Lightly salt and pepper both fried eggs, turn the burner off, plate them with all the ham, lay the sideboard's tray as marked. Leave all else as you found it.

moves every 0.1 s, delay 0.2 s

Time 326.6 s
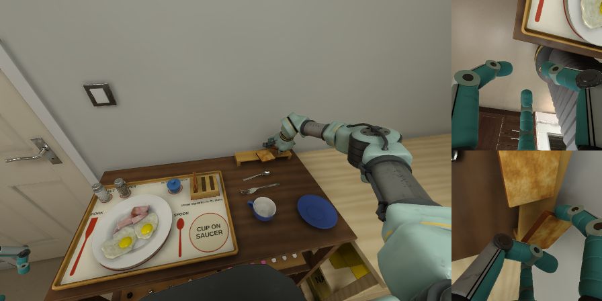C540 R566642418505590542524458587068t500528601i542524647m457524647e588565330 L380616275500600501560500580044t500530647i526485647m474485647e356557209 E485540

R431486466475519524500
R431487466475520525500
R431487465475520525500
R432488465475520525500
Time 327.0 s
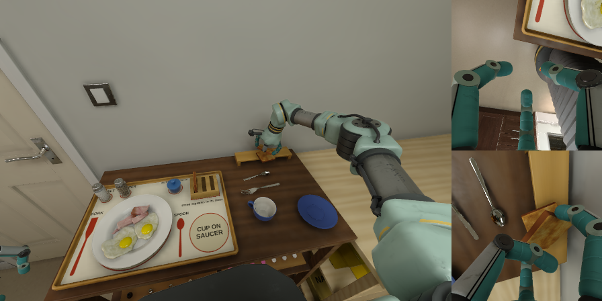C540 R542634406484597516552495585068t500528601i542524647m457524647e581563333 L380616275500600500560500580044t500530647i526485647m474485647e356557209 E485540

R432488465475519525500
R432489465475519525500
R432489465475519525500
R432490465476520525500
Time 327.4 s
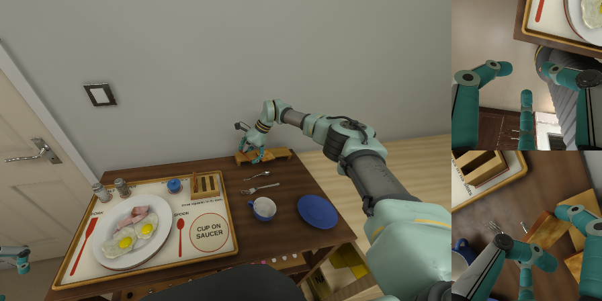C540 R517630394458591495565534567068t500528602i542524647m457524648e575566335 L380616275500600501560500580044t500530647i526485647m474485647e356557209 E485540

R433492465476519525500
R437496466477519524500
R446502471480516520500
R457507477484513516500e490540489
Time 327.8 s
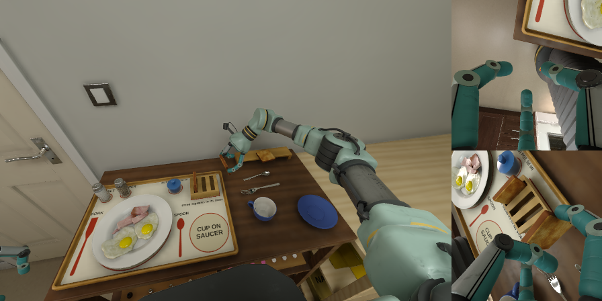C540 R493627382432572484563568538068t500528601i542524647m457524648e573575333 L380616275500600501560500580044t500530647i526485647m474485647e357557208 E485540

R473510485490508511500e490531491
R485510491495505506500
R496506496498502503500
hold
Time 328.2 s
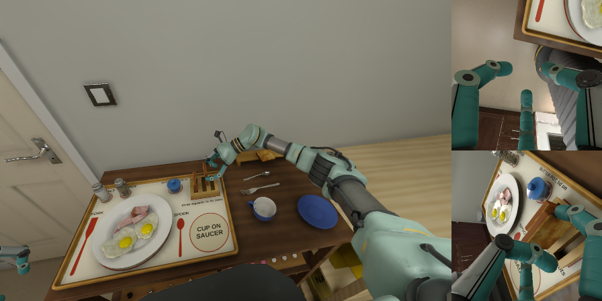C540 R477628374417553483551585512068t500528602i542524647m457524648e571588330 L380616275500600501560500580044t500530647i526485647m474485647e357557209 E485540

hold
hold
hold
hold
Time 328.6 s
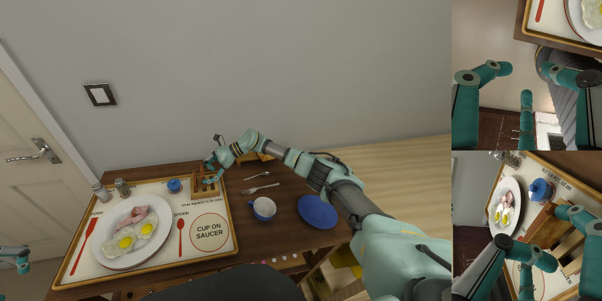C540 R475630373415550483549586510068t500528601i542524647m457524647e571590329 L380616275500600501560500580044t500530647i526485647m474485647e356557209 E485540

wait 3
R502499499
hold
R502501499
R502504499500501500500
R501507499
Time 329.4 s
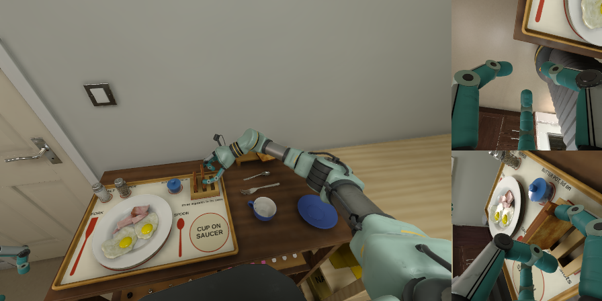C540 R475630373415550483549586510068t500528601i542524647m457524648e571590329 L380616275500600501560500580044t500530647i526485647m474485647e357557209 E485540

R501510499
R501513499
R501516499
R501517499
